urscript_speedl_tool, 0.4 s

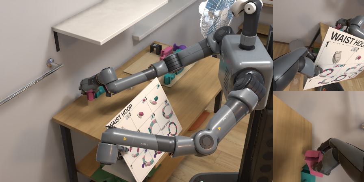R -270 1114 1622, -6 78 62, -100 -1 -8, 31, tips 17 23 124, 26 71 125, 6 71 125, -14 66 121. L -71 1057 1108, 67 50 55, 74 -51 -44, 0, tips 17 -40 124, 24 -53 126, 6 -54 124, -13 -55 121. Camera 1205, -1 57 82, 100 2 0

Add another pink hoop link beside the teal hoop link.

speedl(in_tool([0.015, 0.001, 0.019, 0.00, 0.00, 0.00]), a=5) # right
rq_move(211) # right
set_thumb([0.000, 0.000, 0.000]) # right
set_index([0.000, 0.000, 0.000]) # right
set_middle([0.000, 0.000, 0.000]) # right
set_ring([0.000, 0.000, 0.000]) # right
speedl(in_tool([0.000, 0.000, 0.000, 0.00, 0.00, 0.00]), a=5) # left
rq_move(255) # left
set_thumb([0.000, 0.000, 0.000]) # left
set_index([0.000, 0.000, 0.000]) # left
set_middle([0.000, 0.000, 0.000]) # left
set_ring([0.000, 0.000, 0.000]) # left
